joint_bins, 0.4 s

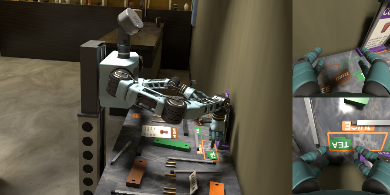R joints 75 25 -82 74 77 -88 -42, 546 -117 70, 0 0 -100, -1 100 0, 64, tips 19 -40 124, 19 40 124, -19 40 124, -19 -40 124. L joints -20 43 8 129 -141 38 -84, 512 279 141, 87 -27 -40, -29 -96 0, 92, tips 19 54 131, 19 -54 131, -19 -53 132, -19 54 131. Torso joints 635. Base. Camera 307 -1507 782, -8 94 -34, 99 10 5

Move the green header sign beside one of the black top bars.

124 127 126 125 125 133 125 147 128 128 128 128 128 128 128 128 128 128 128 128 128 128 128 128 128 128 128 210 128 128 128 128 128 128 128 128 128 128 128 128 128 128 128 128
